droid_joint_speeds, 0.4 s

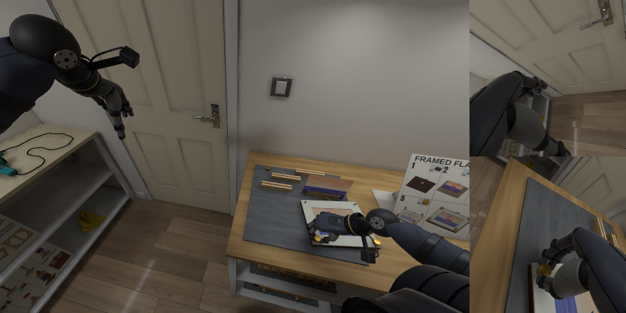R joints -50 58 23 115 84 -43 -47, 311 -390 46, 0 0 -100, 74 67 0, 13, tips 15 33 124, 24 61 126, 6 61 125, -10 41 57, -21 41 52. L joints 92 32 -62 93 61 -97 51, 610 142 441, 0 0 -100, -100 0 0, 96, tips 15 12 123, 21 -106 124, 4 -106 125, -13 -107 122, -28 -104 102. Torso joints 767. Base. Camera 131 -24 686, 72 -21 -66, -28 -96 0

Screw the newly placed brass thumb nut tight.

[0.40, -1.21, 0.01, 0.53, -2.15, -0.63, 2.17, 1.00, 0.000, 0.000, 0.000, -0.002, -0.002, -0.002, 0.000, 0.000, 0.000, -0.002, 0.002, -0.001, -0.001, 0.002, -0.003, -0.01, 0.00, 0.00, 0.00, 0.00, 0.01, 0.00, 0.00, 0.000, 0.000, 0.000, 0.000, 0.000, 0.000, 0.000, 0.000, 0.000, 0.000, 0.000, 0.000, 0.000, 0.000, 0.000, 0.004, 0.000, 0.000, 0.000]
